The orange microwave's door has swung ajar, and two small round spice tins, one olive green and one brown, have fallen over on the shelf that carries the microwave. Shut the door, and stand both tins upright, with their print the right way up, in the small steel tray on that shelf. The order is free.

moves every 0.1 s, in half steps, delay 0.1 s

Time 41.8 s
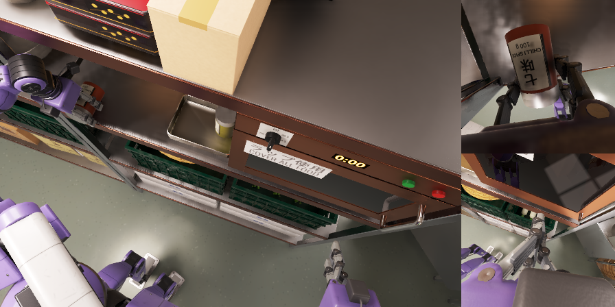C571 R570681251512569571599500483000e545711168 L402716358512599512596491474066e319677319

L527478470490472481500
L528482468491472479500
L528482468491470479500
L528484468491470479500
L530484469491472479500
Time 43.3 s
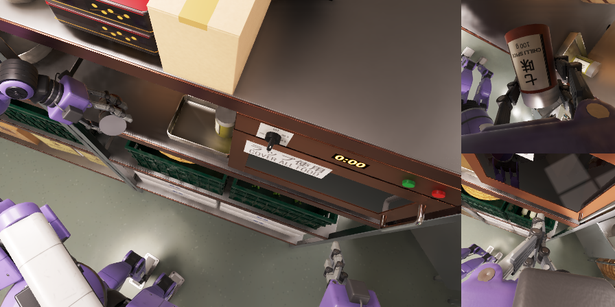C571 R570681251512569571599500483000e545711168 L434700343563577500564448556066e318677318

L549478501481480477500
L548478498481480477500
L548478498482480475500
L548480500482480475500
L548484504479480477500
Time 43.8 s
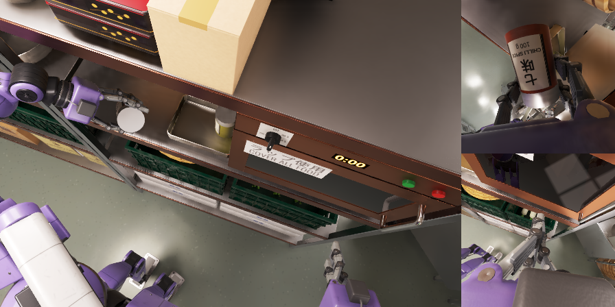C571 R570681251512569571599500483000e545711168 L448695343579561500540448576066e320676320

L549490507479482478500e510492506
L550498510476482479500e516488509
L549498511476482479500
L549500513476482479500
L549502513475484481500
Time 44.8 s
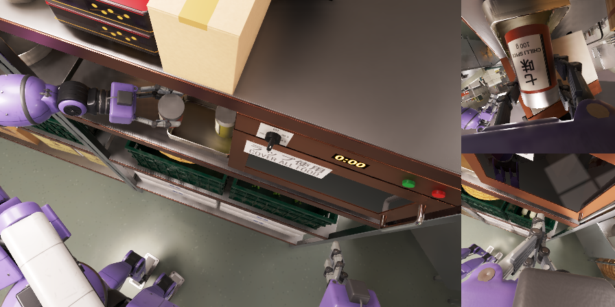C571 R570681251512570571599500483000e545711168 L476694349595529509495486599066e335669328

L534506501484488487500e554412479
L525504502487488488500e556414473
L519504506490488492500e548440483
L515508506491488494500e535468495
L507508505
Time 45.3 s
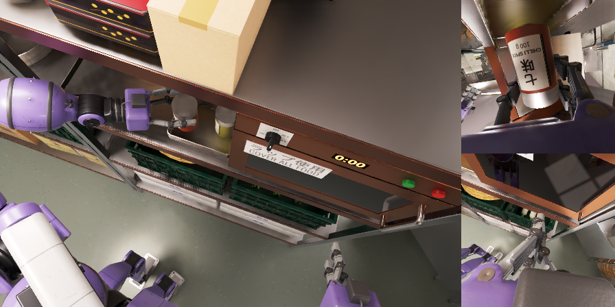C571 R570681251512569571599500483000e545711168 L483696350597520516483500599066e347651324

hold
hold
hold
L501498498
hold
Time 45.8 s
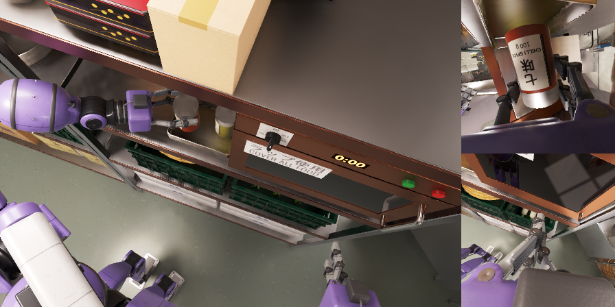C571 R570681251512569571599500483000e545711168 L483697350596520517483500598066e348651324

hold
L501498498
L501498498
hold
hold
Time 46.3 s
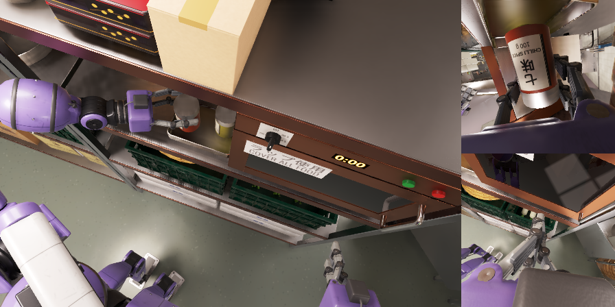C571 R570681251512569571599500483000e545711168 L484697350596520517483500598066e348651324

L500500500
hold
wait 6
L500508500
L499522497e505508509
L499534497e504518517
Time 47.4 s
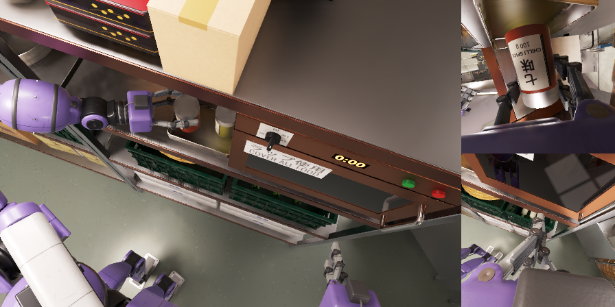C571 R570681251512569571599500483000e545711168 L484699350596520517483500598066e349652325

L500540500e504524521
L500534500e503522519
L498524499e499518513
L498512499e501512507
L498510499e500510506
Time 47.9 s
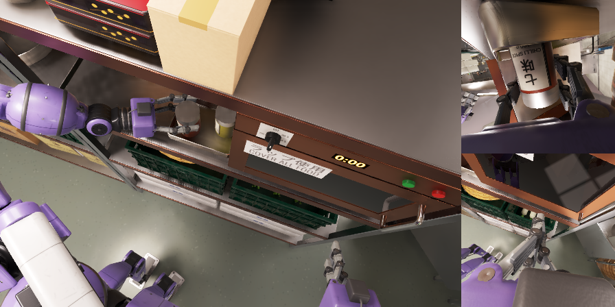C571 R570681251512570571599500483000e545711168 L484707350596520517483500598066e350657329

Le498508504
hold
hold
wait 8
L498502499
L498506499e496510505
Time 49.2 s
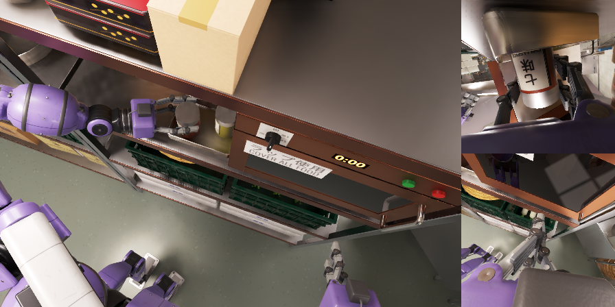C571 R570681251512569571599500483000e545711168 L484708350596520517483500598066e349658330

hold
hold
hold
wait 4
L500502500500500500527
Le497506503
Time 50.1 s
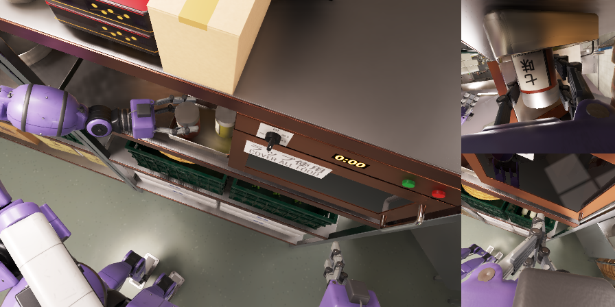C571 R570681251512569571599500483000e545711168 L483708350597519517483500598066e349659330

L500500500
Le497508503
L500498500
L498496499
L492492499501500498500
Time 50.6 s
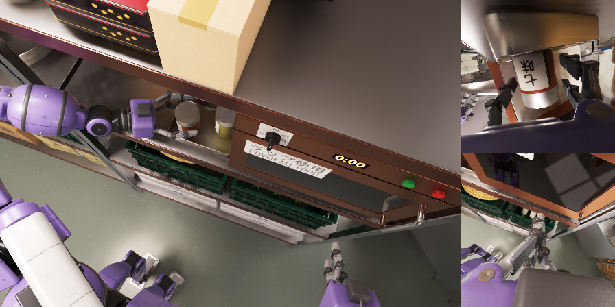C571 R570681251512569571599500483000e545711168 L483707350597520517483500598093e347660331

L480492496500502496500
L463484491500506489500
L449476488500508485500
L442470487501510481500
L443466486503510482500
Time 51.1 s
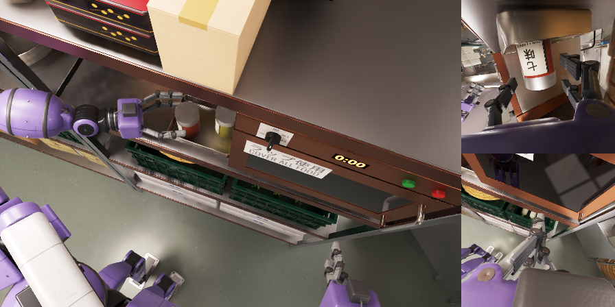C571 R570681251512569571599500483000e545711168 L473702348599509512488501599093e331674328

L446464485503510482500
L447462483502510479500
L445462480502512479500
L454466481501512481500
L465476486502510486500
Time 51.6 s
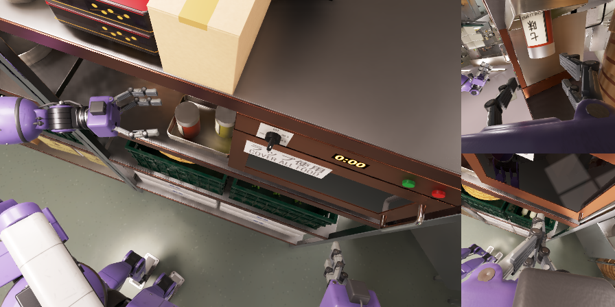C571 R570681251512569571599500483000e545711168 L457692343600491503497500600093e316683319

L480486492501506492500
hold
hold
hold
hold
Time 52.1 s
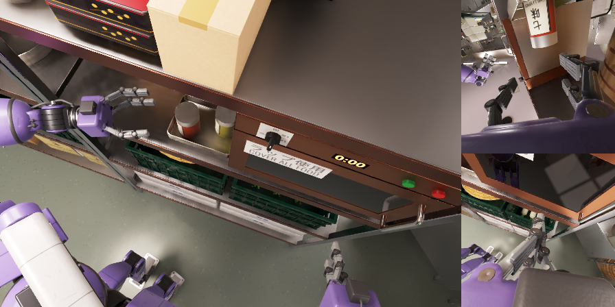C571 R570681251512569571599500483000e545711168 L455690342599487500500500600093e314684317

hold
hold
hold
hold
hold
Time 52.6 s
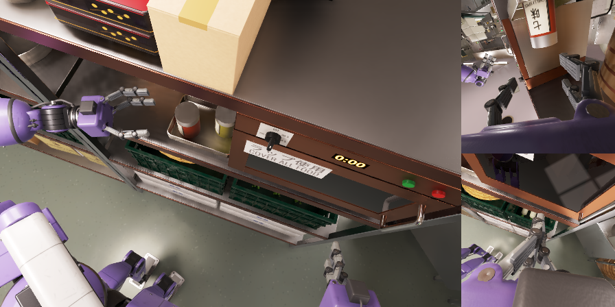C571 R570681251512569571599500483000e545711168 L455690342599487500500500600093e315684317

hold
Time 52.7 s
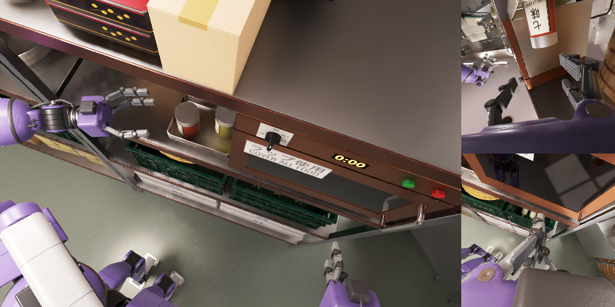C571 R570681251512569571599500483000e545711168 L455690342599487500500500600093e315684317

hold
hold
hold
hold
hold
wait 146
done
